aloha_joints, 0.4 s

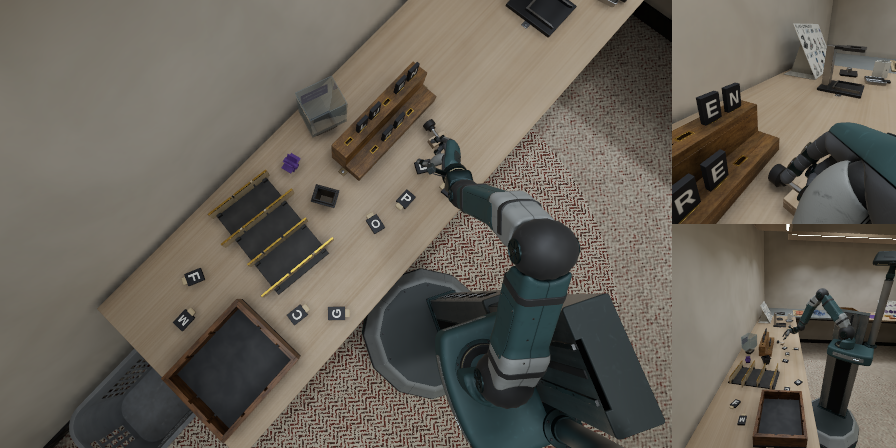R joints 103 39 118 -28 52, -41 -586 132, 37 -49 -79, -79 -61 1, 40, tips 15 9 124, 15 84 125, 6 44 74. Torso joints 672. Base. Camera 344 -260 1221, -6 -18 -98, -95 31 0
[1.803, 0.677, 2.056, -0.489, 0.912, 0.41, 0.015, 0.009, 0.124, 0.015, 0.084, 0.125, 0.006, 0.044, 0.074, 0.672, 0.000, 0.000, 0.000]

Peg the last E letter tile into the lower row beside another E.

[1.801, 0.679, 2.052, -0.486, 0.913, 0.41, 0.015, 0.009, 0.124, 0.015, 0.084, 0.125, 0.007, 0.044, 0.074, 0.672, -0.093, -0.007, 0.149]
